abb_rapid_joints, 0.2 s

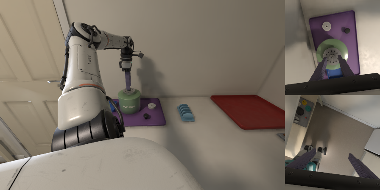R joints -11 136 37 90 -43 105 -153, 372 -334 401, 0 0 -100, 0 -100 0, 128. L joints 13 118 -48 57 -49 81 112, 203 766 187, 0 0 -100, -27 -96 0, 44. Torso joints 360. Base. Head 73 30. Camera 96 86 514, 25 83 -50, 96 -28 0
T_ROB_R: MoveAbsJ [-11.3,135.6,37.4,89.9,-43.5,105.2,-153.4], vmax, fine, tool0;
T_ROB_R: g_MoveTo 128.0;
T_ROB_L: MoveAbsJ [13.5,118.2,-48.2,56.6,-48.9,81.3,112.1], vmax, fine, tool0;
T_ROB_L: g_MoveTo 44.3;
Set_torso [360.1];
Set_base [0.0,0.0,0.0];
Set_head [73.5,30.2];

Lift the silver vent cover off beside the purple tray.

T_ROB_L: MoveAbsJ [14.0,117.4,-49.7,57.8,-49.1,79.3,112.6], vmax, fine, tool0;
Set_base [0.1,0.0,0.0];
